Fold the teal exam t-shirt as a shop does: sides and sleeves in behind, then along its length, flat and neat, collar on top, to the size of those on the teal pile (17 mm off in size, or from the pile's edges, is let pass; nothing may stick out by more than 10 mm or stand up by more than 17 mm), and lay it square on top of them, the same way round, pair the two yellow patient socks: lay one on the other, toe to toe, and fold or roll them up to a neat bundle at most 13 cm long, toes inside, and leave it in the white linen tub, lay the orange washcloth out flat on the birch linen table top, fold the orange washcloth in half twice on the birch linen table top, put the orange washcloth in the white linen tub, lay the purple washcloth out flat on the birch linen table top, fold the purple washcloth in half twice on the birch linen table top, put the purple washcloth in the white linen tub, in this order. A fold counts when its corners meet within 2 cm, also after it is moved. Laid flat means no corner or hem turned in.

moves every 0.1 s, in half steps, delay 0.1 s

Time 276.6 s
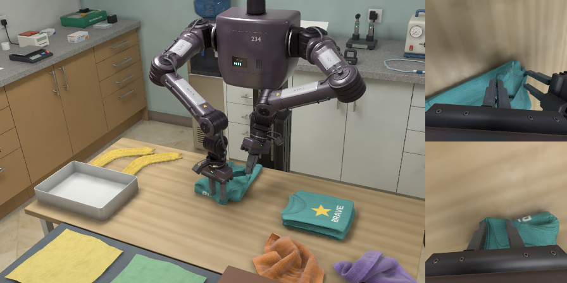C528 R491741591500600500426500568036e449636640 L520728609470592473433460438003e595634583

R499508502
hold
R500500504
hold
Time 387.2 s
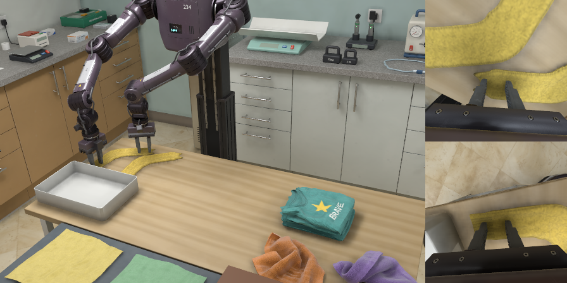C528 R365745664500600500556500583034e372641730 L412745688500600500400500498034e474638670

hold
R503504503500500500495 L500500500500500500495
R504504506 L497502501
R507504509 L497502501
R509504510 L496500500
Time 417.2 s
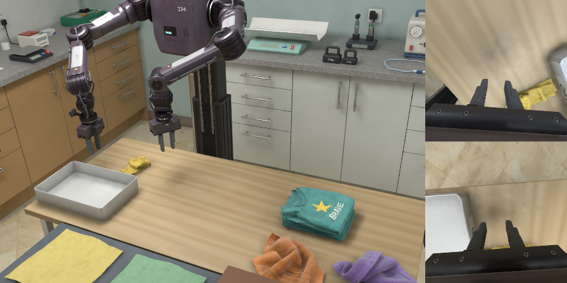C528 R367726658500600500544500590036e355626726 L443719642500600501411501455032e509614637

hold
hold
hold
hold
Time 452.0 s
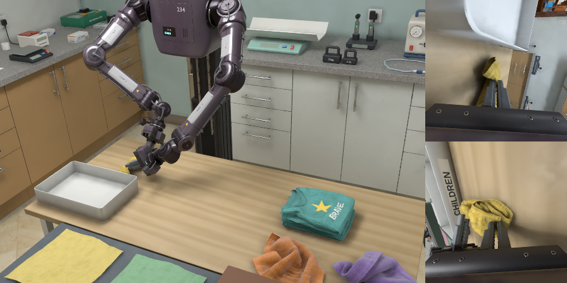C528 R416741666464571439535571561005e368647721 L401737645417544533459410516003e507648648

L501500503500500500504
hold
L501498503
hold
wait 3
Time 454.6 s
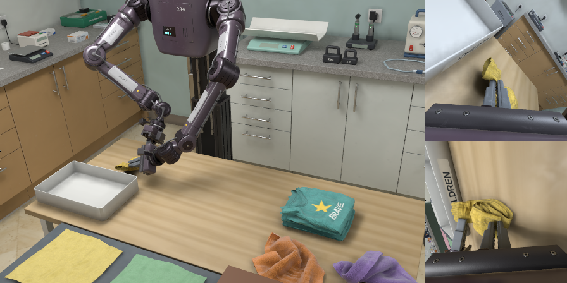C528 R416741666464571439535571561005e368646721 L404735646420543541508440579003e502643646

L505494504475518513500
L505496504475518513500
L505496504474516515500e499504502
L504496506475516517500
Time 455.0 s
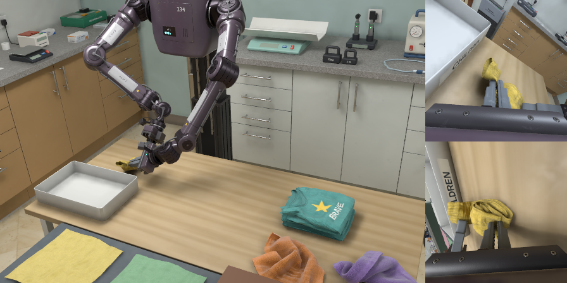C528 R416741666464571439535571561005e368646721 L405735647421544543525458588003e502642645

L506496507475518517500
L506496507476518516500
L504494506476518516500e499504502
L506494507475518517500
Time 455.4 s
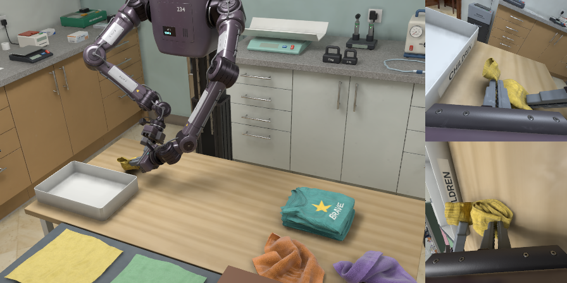C528 R416741666464571439535571561005e368646721 L406734648421542546541479589003e502642645

L506494507475518517500
L504496506476516516500
L504498506485510509500
hold
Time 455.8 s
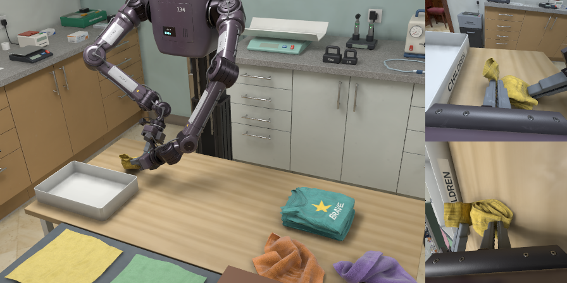C528 R416741666464571439535571561005e368646721 L407734649422541548553501585003e502642645

hold
hold
L503496503489508506500e505504502
L504496506478514515500
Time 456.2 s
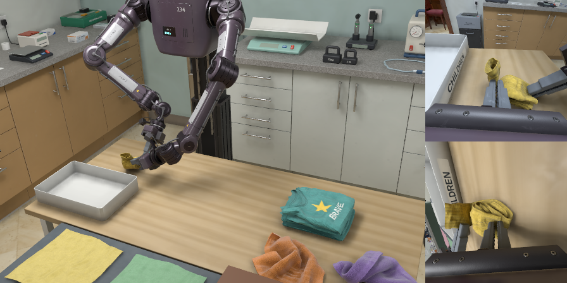C528 R416741666464571439535571561005e368646721 L407734649422541548554503584003e502642645

L508496508475518517500
L507496509473518517500
L506496507474518515500e501500498
L505498509476518516500e499504502
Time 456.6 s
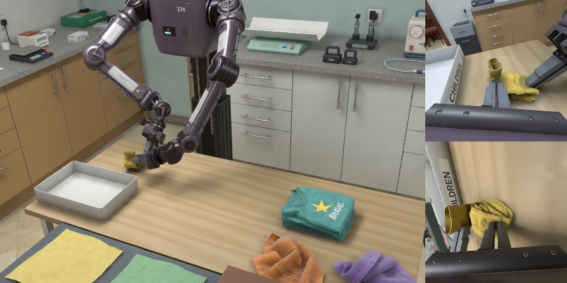C528 R416741666464571439535571561005e368646721 L408733650424541551563526574003e502642645

L506498507477518518500
L506496507475516517500
L505496509477516518500
L506498507479516519500
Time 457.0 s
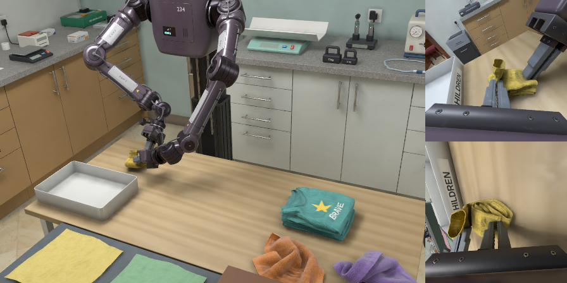C528 R416741666464571439535571561005e368646721 L409733651425540553567546559003e502641645

L505500509479516519500
L506498507477516518500
L505496509477516518500
L507498509479514517500
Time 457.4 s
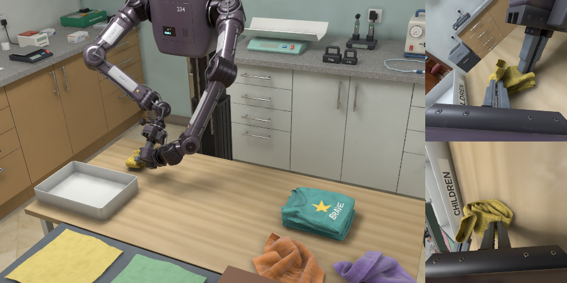C528 R416741666464571439535571561005e368646721 L410733652426539556565564541003e501642646

L507498509479514517500
L508500508479516519500
L506498507479516519500
L507500509479516517500
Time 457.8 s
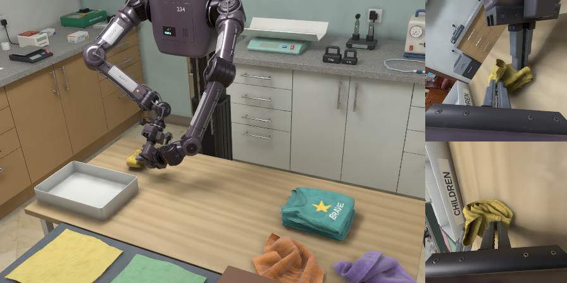C528 R416741666464571439535571561005e368646721 L412733653428537558558578522003e499643646

L505500509479514517500
L507500509479514517500
L507498509479514517500
L507498509479514517500
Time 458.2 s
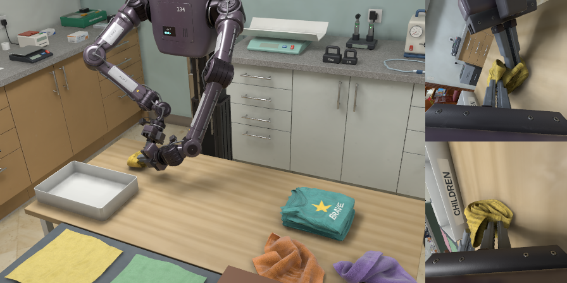C528 R416741666464571439535571561005e368646721 L413733655429537560549587503003e498643647

L506502507482514516500
L503500503489510510500
hold
L501498503
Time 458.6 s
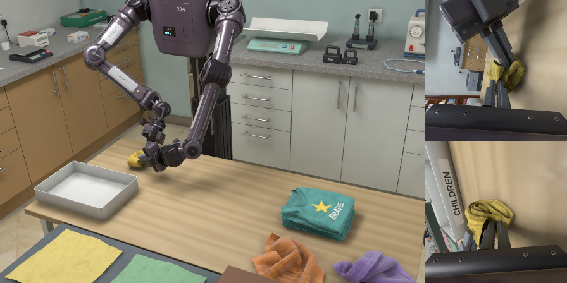C528 R416741666464571439535571561005e368646721 L414734656431537562540591490003e496645648

hold
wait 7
R503496508
R506490516
R506488520
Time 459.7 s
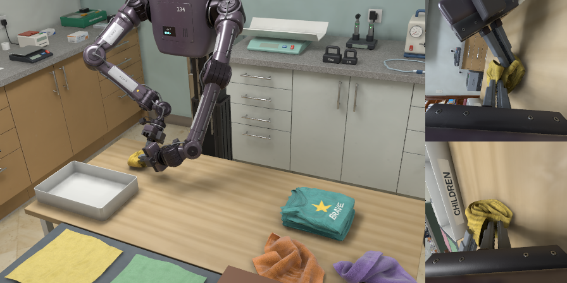C528 R416740667464571439535571561005e368646721 L414734656431537562540591490003e496645648

R506486520 L503496503
R505482518
R503480514 L501498503
R500478511501500498500
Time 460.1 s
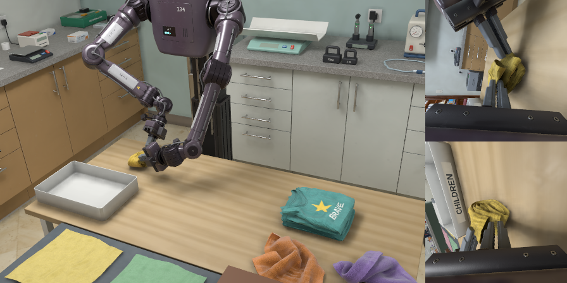C528 R417737671465571439536571561005e366645721 L414734656431537562540591490003e496644648

R499476508501500494500
R496470505502500490500
R495468502503498488500
R496474500504498486500
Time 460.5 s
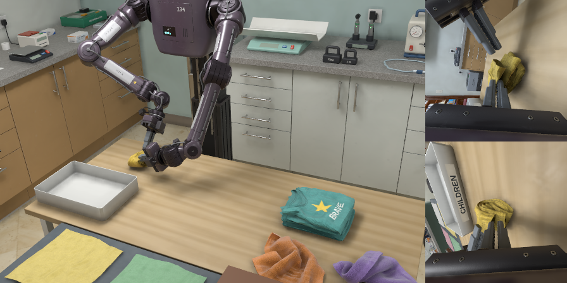C528 R417731672469573440539568562005e362643725 L414734656431537562540591490003e496645648

R495480498504500486500
R493488491506502487500
R489494484507504490500
R482498477507506490500
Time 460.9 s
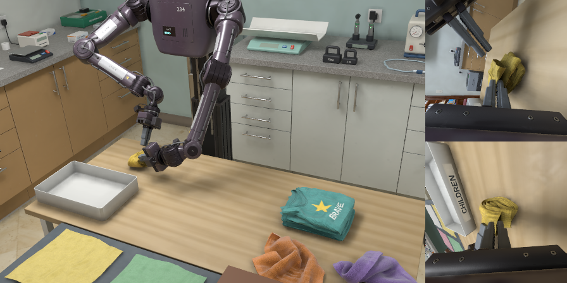C528 R415728670476578443546561564005e356643734 L414734656431537562540591490003e496645648

R478498471507506488500
R478500471507504488500
R480500472507504490500
R483498473507504490500
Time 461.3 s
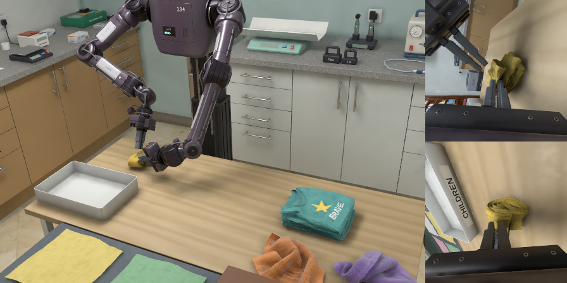C528 R410728664481583448553553566005e356650745 L414734656431537562540591490003e496645648

R489498480507504490500e517524512
R492502488508504492500
R496508494507502494500
R500514496507502494500
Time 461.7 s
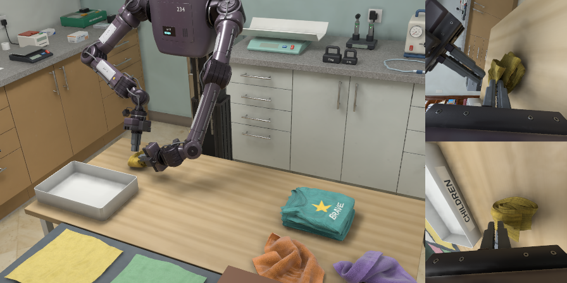C528 R407728660485587454559545567005e359654748 L414734656431537562540591490003e496645648

R499520497507502494500
R500524500504502495500
R500526500504500495500
R500524500505500498500
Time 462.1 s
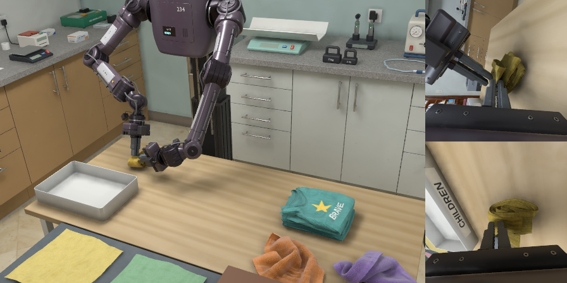C528 R407733659488590458561540568005e361656747 L414734656431537562540591490003e496645648

R502518501503502497500
R501510503
R499504502500500500500
hold
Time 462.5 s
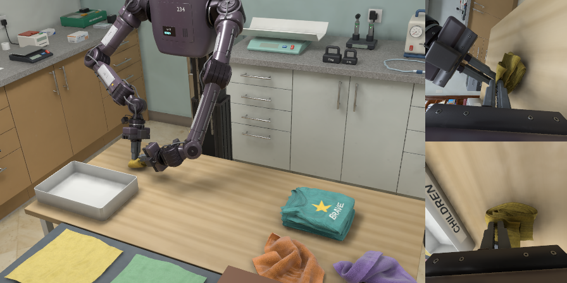C528 R407737659490591460563537569005e363657746 L414734656431537562540591490003e496645648

R502498501
hold
hold
R502498501
hold
R502498501
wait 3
L501498503499500502510
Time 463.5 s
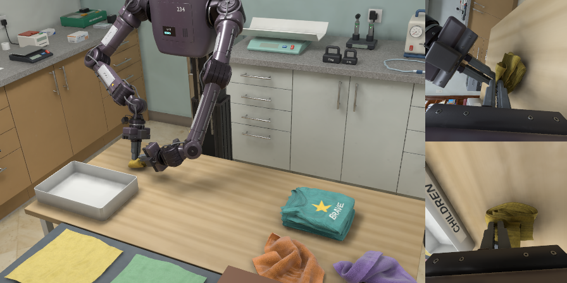C528 R407737658490591460562537569005e363658746 L414734656431537562540591490003e496645648

hold
hold
L501496503
hold
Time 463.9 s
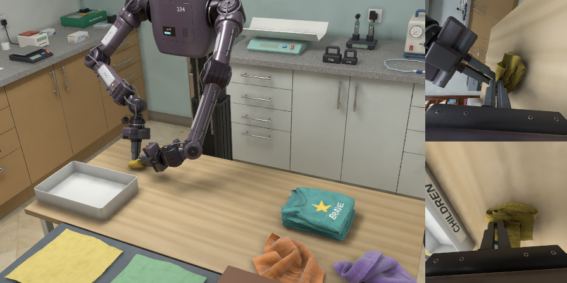C528 R407737658490591460562537569005e363658746 L414734656431537562539591490007e496645648

hold
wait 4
L504498500501500498500
L508498497502498496500
L512496492502496496500
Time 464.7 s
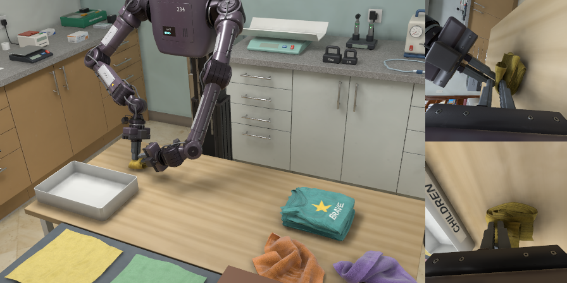C528 R407737658490591460562537569005e363658746 L414734655431537562540591490013e496645648

R502500501 L515496491502496495500
R502502501 L517496492502498495500
L517494490502498495500
R501502503 L519494486504494491500
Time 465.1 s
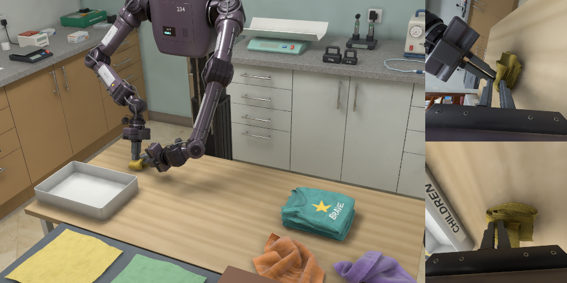C528 R407737658490591460562537569005e363658746 L417733653431539561544590493013e498643647

R501502503502500501500 L521494487507492488500
R501504503 L522492485512488483500
R502506501 L522488484514484478500
R502508501 L524486484515482476500
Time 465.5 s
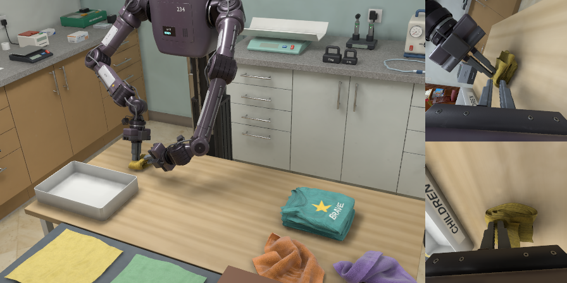C528 R408738658489591461562537569005e364658745 L422732649431542558554584503013e501638644

R502508501 L523484486514484478500
R502508501 L523484486513486480500
R502508501 L522482485512486481500
R502508501 L521484487512488483500
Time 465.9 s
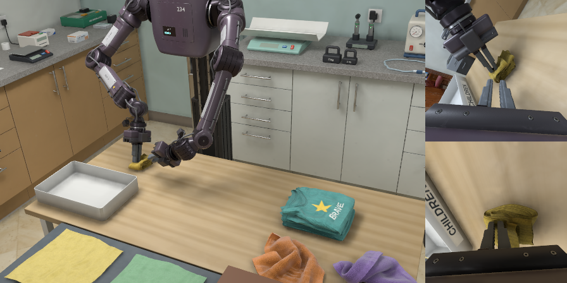C528 R408740658489591461562537569005e364658745 L427729645431548555566573519013e507630639

R504508502 L517486492508490486500
L509492495506494492500
hold
hold
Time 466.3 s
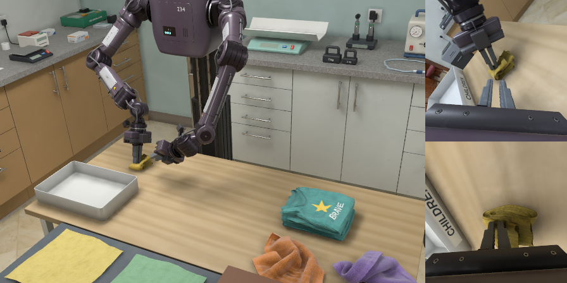C528 R408741658489591461562537569005e365658744 L430727643432550553570566528013e510625638

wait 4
L501498503
hold
R501494503501498498500 L504496500502496495500
R501482503 L511490494507490488500
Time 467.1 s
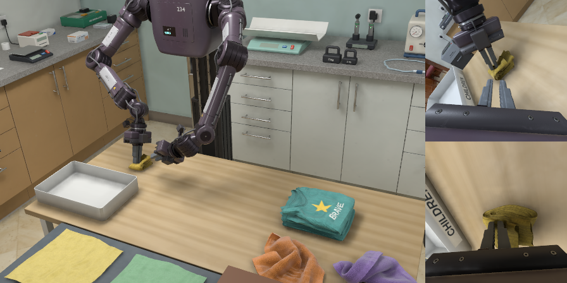C528 R408741658489591461562537569005e365658744 L430727643432550553570566527013e510625638

R501474503503500499500 L517486492511486485500
R503472503503500499500 L518486495512484481500e526482496
R504478502504498500500 L518486495512482481500e534482497
R502484501505498498500 L518486495512484481500e527486499
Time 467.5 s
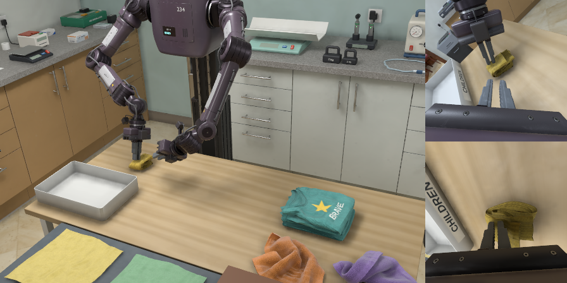C528 R408736658491592462562535570005e364659745 L433725641433554551574555539013e514620636

R506490496507498499500 L516488494512484481500e526488500
R510496491511496500500 L516488494512482481500e528490501
R515496485513494501500 L518488495512482481500e530492502
R518496484513492499500 L517488492512482481500e525494502
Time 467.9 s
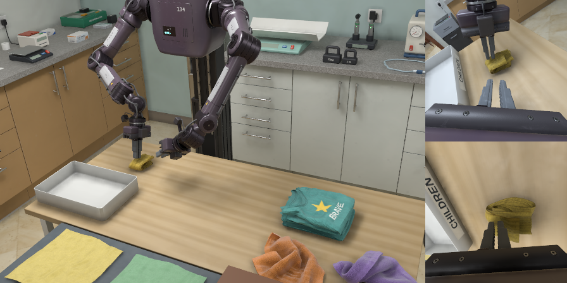C528 R410734657492594468560530574005e367660741 L436722640434559547574540554013e522617636

R516500489512494499500 L518490495512482481500e524496504
R508502497509496500500 L518488495512482481500e524500504
R502512501506496501500 L517490496512480481500e524500506
R499522502504496502500 L515490496510480482500e522498505
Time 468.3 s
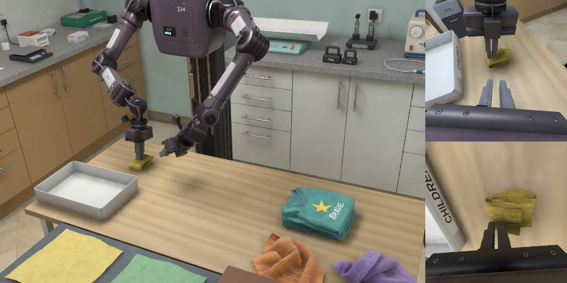C528 R413735654494597476557523579005e373661734 L440720637437564544570524567013e529615637

R501526503502496501500 L515490496510480482500e516498503
R500528504504496502500 L517492496512480481500e519502506
R497520501 L515490496512478481500e517502505
R499512502502498501500 L517492496512478481500
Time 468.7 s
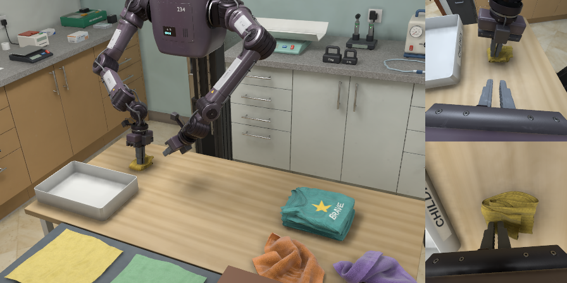C528 R413740654493597479554521581005e375661732 L444718636439569540561508579013e534615639

L517490496510478482500
R498500504 L517492496510478482500
R498490504 L515492496512478483500
R498474504 L516492494510478482500
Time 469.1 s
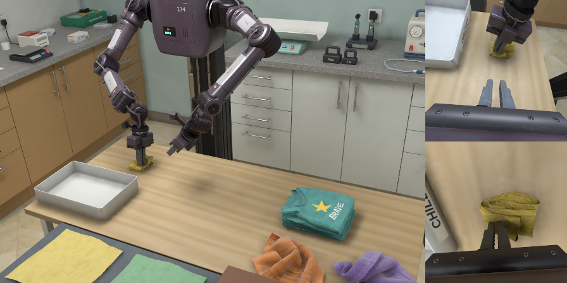C528 R413741654493598479553521582005e375661732 L448717635442573536546493588013e538613640

R499464506 L517494496510478482500
R499462506 L518494499510478482500
R501472513 L519494497510476482500
R504484521 L519494497509476484500
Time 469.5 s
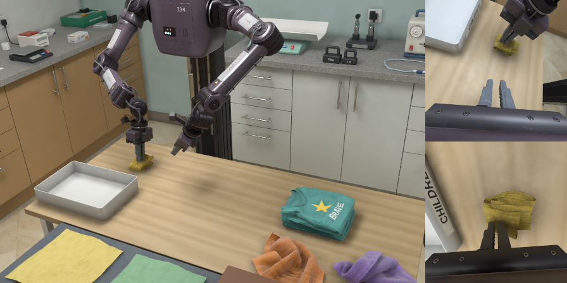C528 R413735654493598479553521582005e374661732 L452716633447578532529481594013e541612641

R506492531 L519494497509476484500
R507494538 L519494497507474484500
R507498534 L516494498506476485500
R506502522 L518494499508476486500
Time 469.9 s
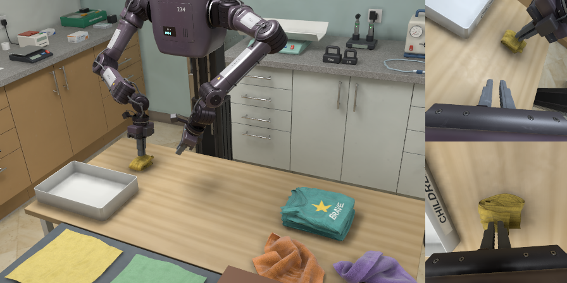C528 R414733660493598479553521582005e373662735 L456715632451583528507472596013e544611642

R503510514 L519494497509474484500
R501522507 L519496497507474484500
R500530504 L517496496506476485500
R499532502 L517496496506476485500
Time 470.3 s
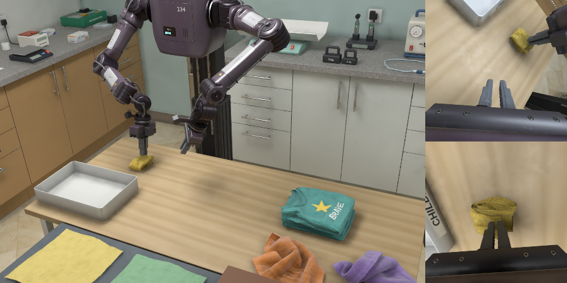C528 R415735663493598480553521582005e373662738 L460714631456586524485467593013e547610643

R498526504 L519494497506476485500
R500516504 L519494497506474485500
R500508504 L517494496506474487500
R499504502 L519496497504476486500
